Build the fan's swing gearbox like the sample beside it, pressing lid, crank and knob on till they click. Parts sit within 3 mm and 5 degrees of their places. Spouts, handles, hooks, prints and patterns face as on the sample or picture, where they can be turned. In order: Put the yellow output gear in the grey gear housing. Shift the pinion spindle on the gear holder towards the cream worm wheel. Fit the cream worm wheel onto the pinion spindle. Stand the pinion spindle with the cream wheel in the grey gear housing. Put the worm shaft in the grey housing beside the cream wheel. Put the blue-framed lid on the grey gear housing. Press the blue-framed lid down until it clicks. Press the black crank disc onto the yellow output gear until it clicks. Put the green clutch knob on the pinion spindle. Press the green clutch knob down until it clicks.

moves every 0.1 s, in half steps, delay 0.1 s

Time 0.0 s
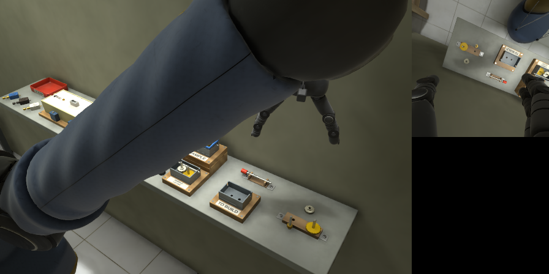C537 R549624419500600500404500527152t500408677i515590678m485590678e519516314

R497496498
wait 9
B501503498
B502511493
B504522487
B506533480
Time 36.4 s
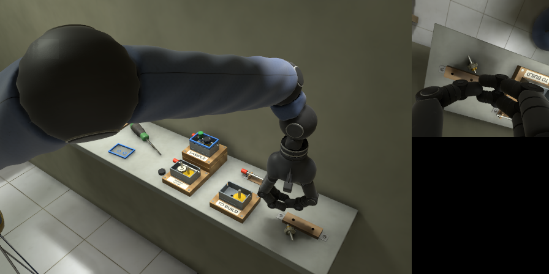C537 R543668400500600502406499533000t500492657i515506658m485504659e466541330

R399474506498490501500e470482465
R396488526498490501500e480490476
R400494541499490502500t500502499i500500501m500499499e489492493
R408500558499490502500t500499501i500502502m500501501
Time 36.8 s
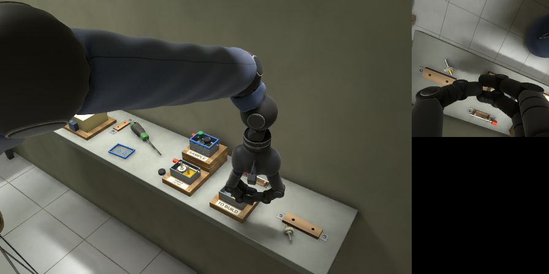C537 R522664402500600501403500526000t500492657i515506658m485504659e457533323

R425506571499490502500i500502501
R463512583499490502500i500501500
R498518584499492502500
R509524558t500503498i500498499m500498499
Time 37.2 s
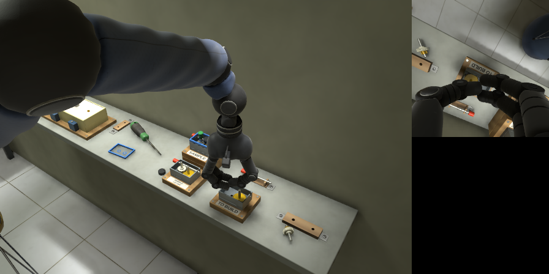C537 R510666418500600500402500519000t500491658i515508659m485505660e459531329

R507522529t500505497i500497498m500496498
R502508509
Rt500501500i500501500m500500499
Rt500499501i500501501m500501500
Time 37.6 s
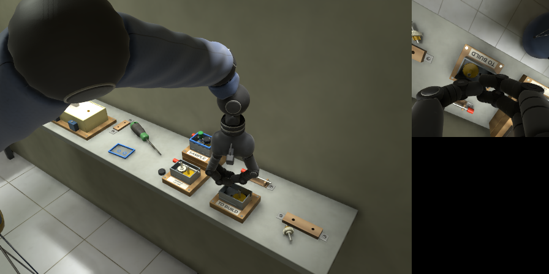C537 R512670424499600500402499518000t500493657i515506658m485504659e463533337

R498498501
hold
hold
R498496499
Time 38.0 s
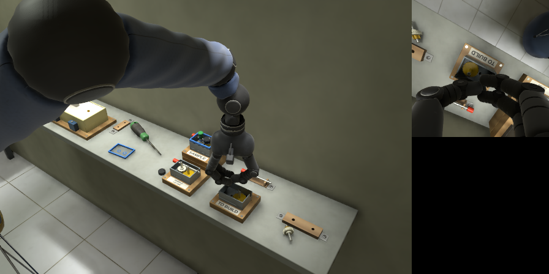C537 R512670424499600500402499518000t500492658i515508659m485506659e464533337

R498496499
hold
R498498501
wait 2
R496490499
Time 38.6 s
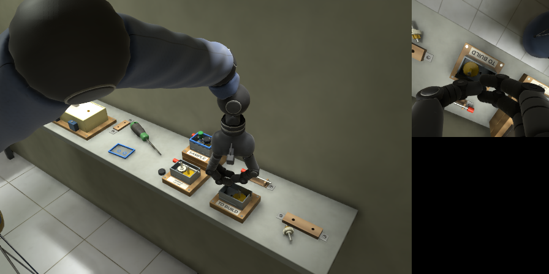C537 R512670424499600500402499518000t500492658i515508659m485506659e464534338

R496480499
R498474499
R498474499
R496480499
